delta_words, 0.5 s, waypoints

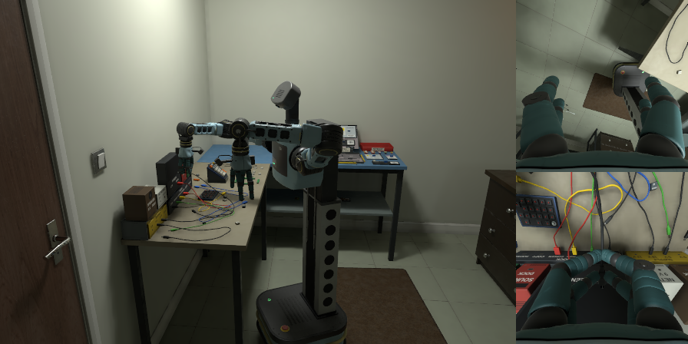R -376 581 1781, -6 100 1, -11 0 -99, 0, tips 19 -5 128, 19 5 128, -19 10 130, -19 -10 130. L -65 467 1210, 0 100 0, -30 0 95, 112, tips 19 66 131, 19 -66 131, -19 -66 131, -19 66 131. Base. Camera 1600, 0 31 95, 100 1 0

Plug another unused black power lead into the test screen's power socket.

R left 25 down 93 away 2 tipleft 1t500526482i500463467m500458463r500543464 L right 0 tipaway 0 B500500500
